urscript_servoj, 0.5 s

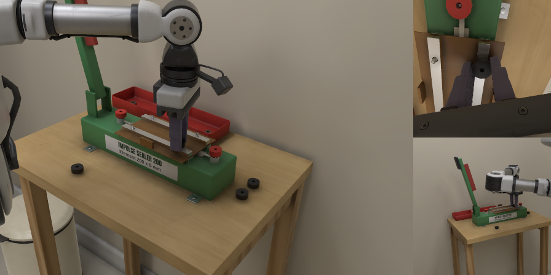R joints -59 97 87 118 82 90 20, 668 -4 96, 0 0 -100, -98 -18 0, 22. Torso joints 589. Base. Camera 76 -327 487, 79 36 -49, 43 -90 5
servoj([-1.0278, 1.6992, 1.5108, 2.0571, 1.4267, 1.5644, 0.3537])
rq_move(203)
set_torso([0.589])
set_base([0.000, 0.000, 0.0000])

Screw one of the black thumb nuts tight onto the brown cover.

servoj([-1.0230, 1.6537, 1.4842, 2.0580, 1.4572, 1.6108, 1.4551])
rq_move(254)
set_base([0.000, 0.000, -0.0002])
